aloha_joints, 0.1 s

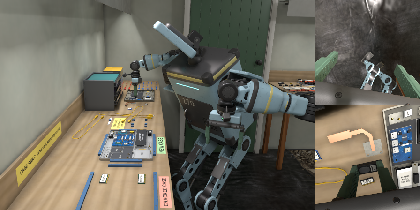R joints 104 142 -92 102 100 -76 -5, 42 -705 82, 0 -1 -100, -59 -81 1, 35. L joints 137 90 -92 135 -80 100 -106, 334 389 153, 0 0 -100, 47 -88 0, 110. Torso joints 364. Base. Camera 1128 1029 591, -57 -77 -28, -80 59 1
[2.389, 1.565, -1.614, 2.352, -1.396, 1.749, -1.852, 1.00, 1.819, 2.472, -1.606, 1.772, 1.738, -1.321, -0.090, 0.32, 0.364, 0.000, 0.000, 0.000]

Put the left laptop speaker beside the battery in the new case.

[2.388, 1.565, -1.614, 2.351, -1.396, 1.747, -1.853, 1.00, 1.796, 2.433, -1.561, 1.893, 1.727, -1.320, 0.075, 0.29, 0.364, 0.000, 0.000, 0.000]
